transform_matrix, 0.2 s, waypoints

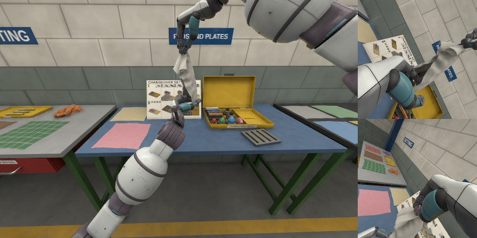R 861 -19 1314, 18 20 -96, 62 74 27, 0, tips 20 52 151, 28 64 154, 5 62 154. L 837 -72 1094, 59 -79 17, -80 -60 -1, 37, tips 22 -29 153, 30 -86 155, 6 -86 155. Base. Camera 257 0 1301, 88 0 -48, 0 -100 0
right matrix: -0.763 0.622 0.178 0.861 0.647 0.735 0.202 -0.019 -0.005 0.270 -0.963 1.314; gripper: 0.000; thumb: 0.020 0.052 0.151; index: 0.028 0.064 0.154; middle: 0.005 0.062 0.154
left matrix: -0.111 -0.801 0.588 0.837 0.135 -0.598 -0.790 -0.072 0.985 -0.008 0.175 1.094; gripper: 0.037; thumb: 0.022 -0.029 0.153; index: 0.030 -0.086 0.155; middle: 0.006 -0.086 0.155
base: 0.000 0.000 0.000

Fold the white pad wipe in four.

right matrix: -0.762 0.622 0.178 0.861 0.647 0.735 0.202 -0.019 -0.005 0.270 -0.963 1.315; thumb: 0.024 0.071 0.143; index: 0.029 0.049 0.147; middle: 0.006 0.055 0.150
left matrix: -0.110 -0.802 0.587 0.837 0.134 -0.597 -0.791 -0.072 0.985 -0.009 0.173 1.094; gripper: 0.029; thumb: 0.022 -0.033 0.153; index: 0.030 -0.081 0.154; middle: 0.006 -0.081 0.155
